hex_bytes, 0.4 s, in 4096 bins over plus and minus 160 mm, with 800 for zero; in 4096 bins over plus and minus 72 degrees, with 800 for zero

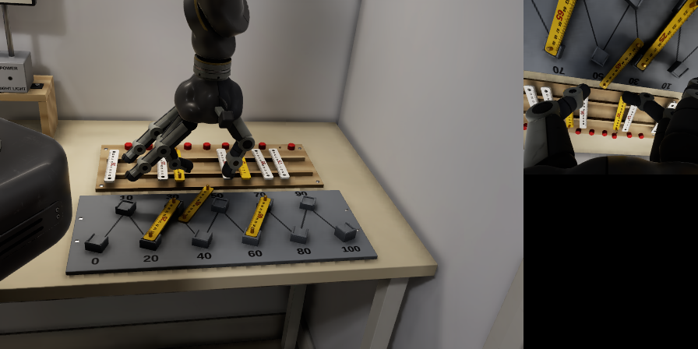R -59 467 804, -4 100 -1, -95 -4 -31, 53, tips 0 -48 174, 30 125 157, 0 29 160, -30 125 157. Camera 520, 5 50 86, 100 -10 0

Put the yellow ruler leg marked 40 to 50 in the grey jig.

83280A8148017FB87FC8F8008B077F800800800800800800800800800
